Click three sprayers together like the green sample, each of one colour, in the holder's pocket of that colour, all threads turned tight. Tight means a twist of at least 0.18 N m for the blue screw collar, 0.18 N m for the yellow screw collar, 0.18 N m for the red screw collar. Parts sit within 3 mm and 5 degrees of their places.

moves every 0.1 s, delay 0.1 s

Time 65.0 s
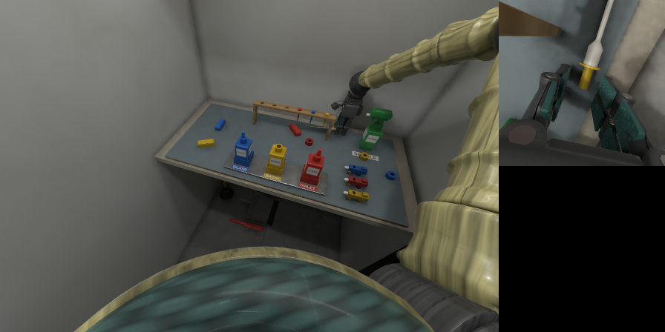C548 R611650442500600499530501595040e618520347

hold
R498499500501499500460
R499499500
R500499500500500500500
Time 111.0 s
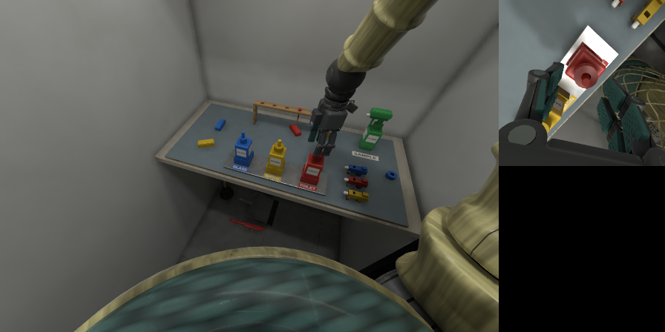C548 R556609370500600500512500401057e556454301

R504493498500470500500
R502497499500479500500
R501500499500486500500
hold
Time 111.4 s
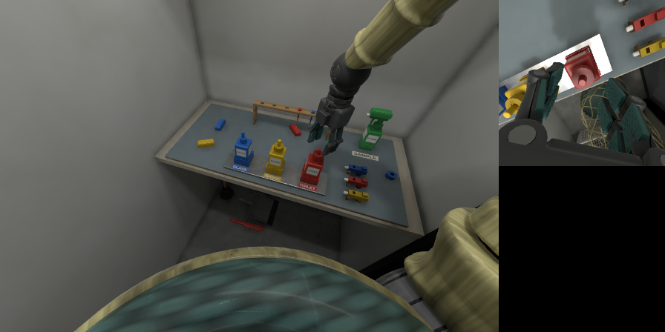C548 R557607370499600500550500413057e569454297

hold
R499500499500500500500
hold
R500501500500501500500
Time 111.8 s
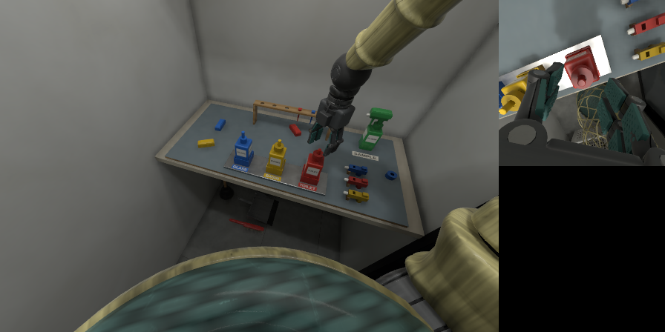C548 R557607369499600500553500415057e570454297

R500506500500505500500
R500513500500509500500
R499519500500508499500
R499522500
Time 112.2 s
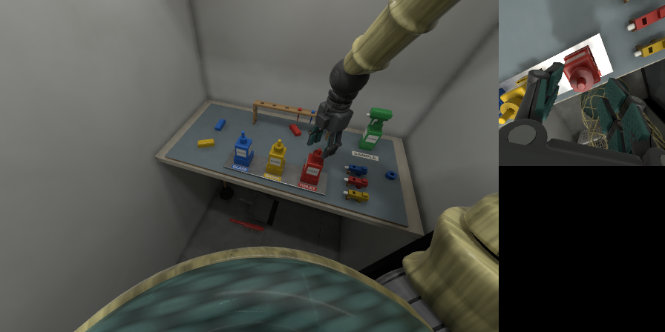C548 R557611369499600500545500411057e568455300

R499518500500501500500
R500512499500500501469e505505511
R500506499e505503506
Re502501502
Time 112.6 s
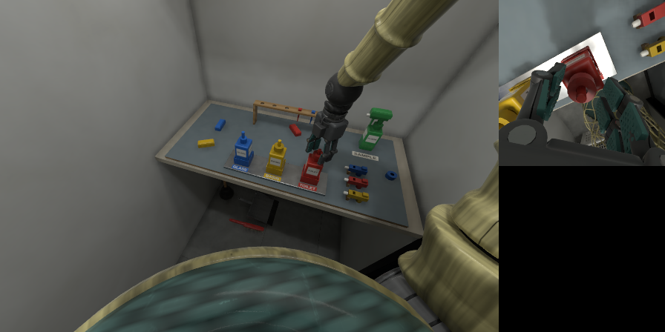C548 R557618369499600500544500410044e566458307

hold
hold
R500500500
R500501500500503500500
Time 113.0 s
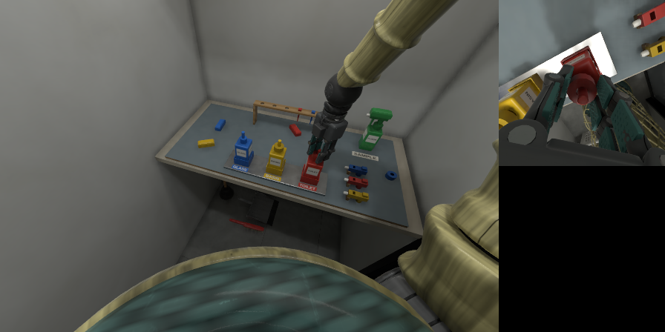C548 R557618369500600500544500410034e566458308

R500501500500516500500
R499501500501530500500
R499501500501541499500e468498501
R500501500500549499500
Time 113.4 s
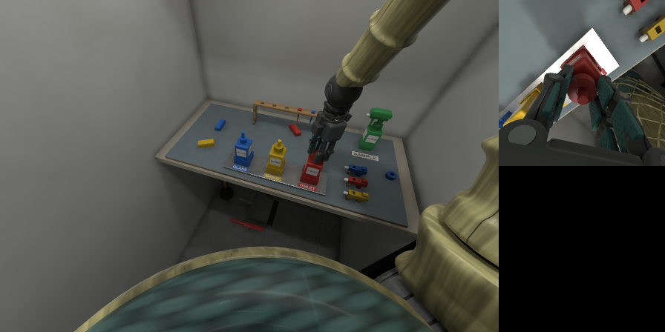C548 R557618369499600500514500401034e561458308

R500501500500552500500
R500501499501553500500
R500501499501552499500
R500501499500552499500e458506504
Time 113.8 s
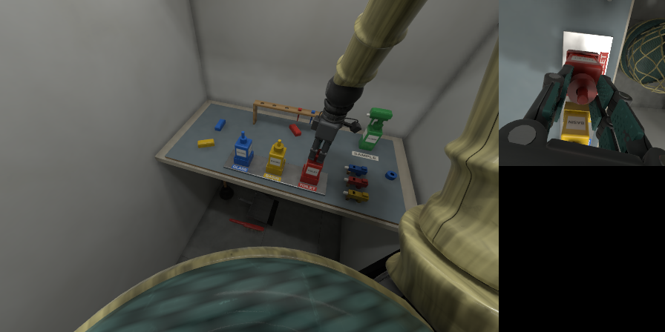C548 R557618369499600500441500419034e545457309

R500501500500552499500
R500501500500552499500
R500501499500552499500e453513506
R500501499500551499500
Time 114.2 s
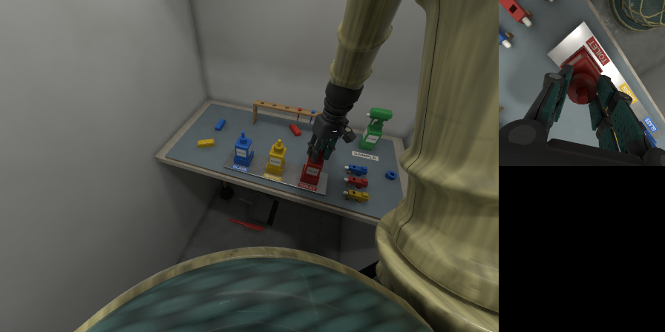C548 R557618369499600501401499484034e527460311

R500502499500546499500
R500501499499537499513
R500501499499521499500
R500501500500507499500
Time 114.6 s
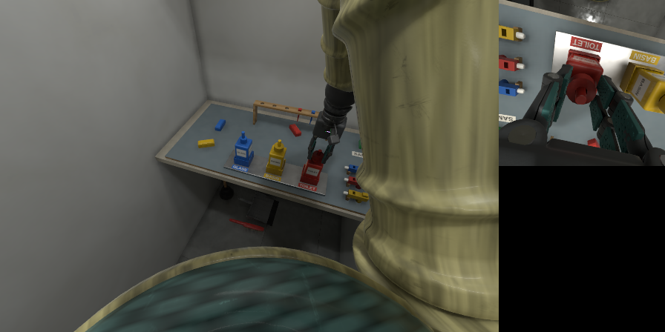C548 R557619369500600500411500545044e509467312

hold
hold
hold
hold
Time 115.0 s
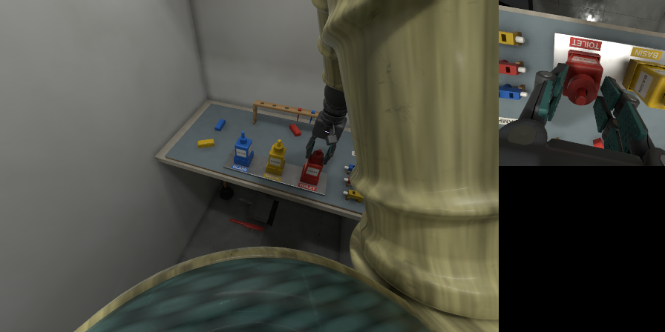C548 R557619369500600501412500547047e507468313

hold
R500500499500501500500
R500500499500499500500
R500500500500484500500
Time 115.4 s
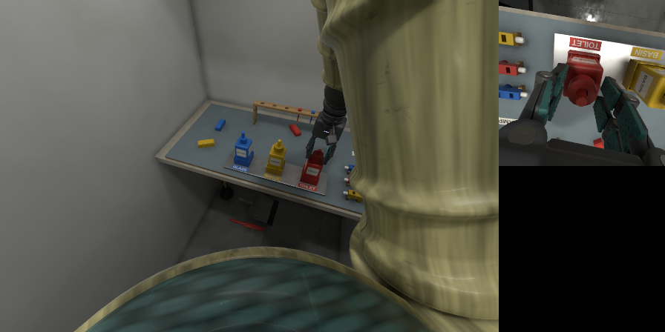C548 R557619369500600501412500548047e506468313

R500500500499468500500e532487497
R500499500499457501500
R500499500500450501500
R500499500500447501500
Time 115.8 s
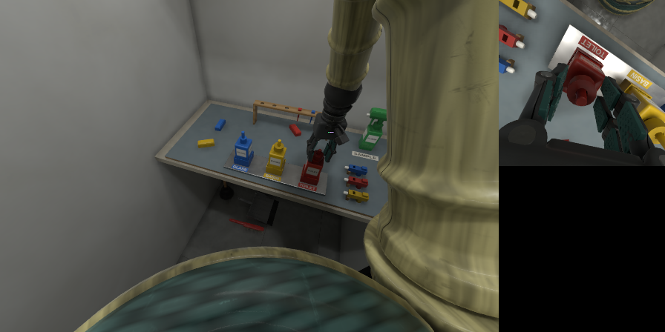C548 R557619369500600500400500498047e518463312

R499500500500447500500
R500500500500448500500
R500500500500447500500e545494497
R500499500500447501500
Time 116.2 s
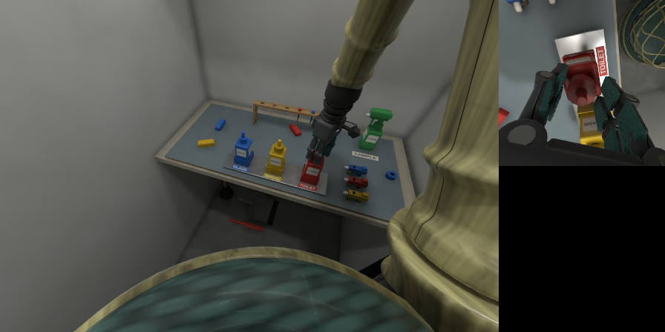C548 R557619369500600500433500426047e536459310

R500499500500448501500
R499500500500447500500
R499500500500448500500e539501498
R500499500500447500500
